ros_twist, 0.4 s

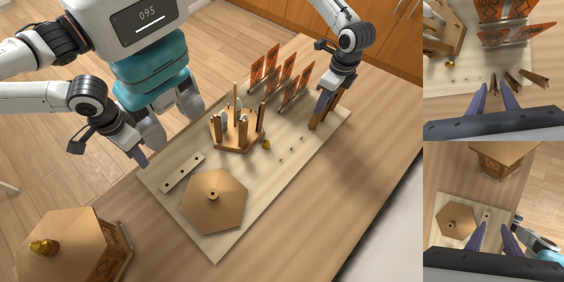R 372 -260 213, 0 0 -100, -98 -18 0, 44. L 598 304 141, 0 0 -100, -7 100 0, 38. Base. Camera 763 -265 781, -43 29 -85, 66 75 -8

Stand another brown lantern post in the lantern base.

right_twist: {linear: {x: 0.000, y: 0.000, z: 0.000}, angular: {x: 0.00, y: 0.00, z: 0.00}}
right_gripper: {position: 0.044}
left_twist: {linear: {x: 0.000, y: 0.000, z: 0.000}, angular: {x: 0.00, y: 0.00, z: 0.00}}
left_gripper: {position: 0.010}
cmd_vel: {linear: {x: 0.000, y: 0.000}, angular: {z: 0.000}}
